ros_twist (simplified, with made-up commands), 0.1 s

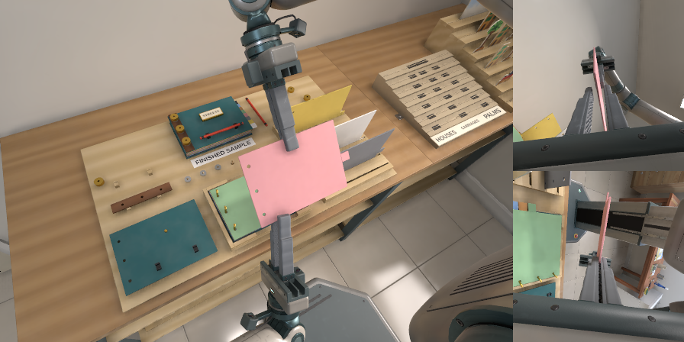R 450 76 275, -71 1 -71, -71 0 71, 2. L 355 139 179, 68 -26 68, -71 1 71, 20. Base. Camera 201 310 695, 45 -30 -84, -47 -88 6

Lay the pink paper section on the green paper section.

right_twist: {linear: {x: 0.000, y: 0.000, z: 0.000}, angular: {x: 0.00, y: 0.00, z: 0.00}}
right_gripper: {position: 0.000}
left_twist: {linear: {x: 0.000, y: 0.000, z: 0.000}, angular: {x: -0.03, y: 0.01, z: 0.00}}
left_gripper: {position: 0.000}
cmd_vel: {linear: {x: 0.000, y: 0.000}, angular: {z: 0.00}}
